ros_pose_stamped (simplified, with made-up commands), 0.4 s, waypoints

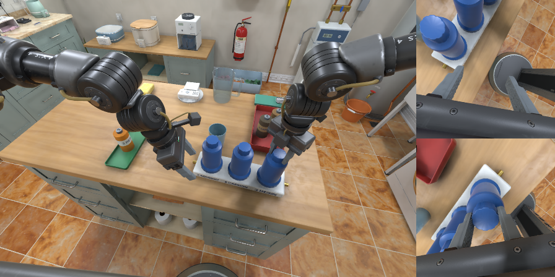R 477 -184 179, 0 0 -100, -76 -66 0, 40. L 408 80 200, 5 -42 -91, -99 -13 0, 74. Base. Head 5 49. Camera 129 8 636, 65 6 -75, 9 -100 0
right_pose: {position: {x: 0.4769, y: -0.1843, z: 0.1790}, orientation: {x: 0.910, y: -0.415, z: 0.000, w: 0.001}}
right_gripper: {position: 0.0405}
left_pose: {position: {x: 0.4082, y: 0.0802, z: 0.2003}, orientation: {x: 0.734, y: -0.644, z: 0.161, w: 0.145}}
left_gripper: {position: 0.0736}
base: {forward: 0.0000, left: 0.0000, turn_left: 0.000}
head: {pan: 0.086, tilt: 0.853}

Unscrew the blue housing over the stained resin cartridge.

right_pose: {position: {x: 0.4761, y: -0.1854, z: 0.1779}, orientation: {x: 0.973, y: -0.232, z: 0.000, w: 0.001}}
right_gripper: {position: 0.0305}
left_pose: {position: {x: 0.4078, y: 0.0795, z: 0.2008}, orientation: {x: 0.734, y: -0.644, z: 0.161, w: 0.144}}
